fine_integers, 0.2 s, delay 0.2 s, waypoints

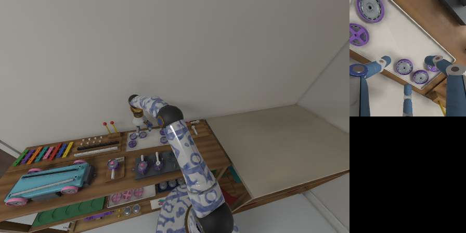R 604 230 863, -2 1 -100, -11 99 1, 76, tips 0 -46 147, 40 23 147, -40 23 147. Base. Camera 22 133 1484, 73 -17 -66, -22 -98 0
60386,22970,86311,1760,-31130,-135,7641,0,-4594,14696,4005,2318,14688,-4018,2319,14662,0,0,0

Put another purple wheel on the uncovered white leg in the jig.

63711,24061,82911,2667,-31171,-278,7702,0,-4541,14692,3951,2312,14683,-3963,2313,14658,3,-83,7
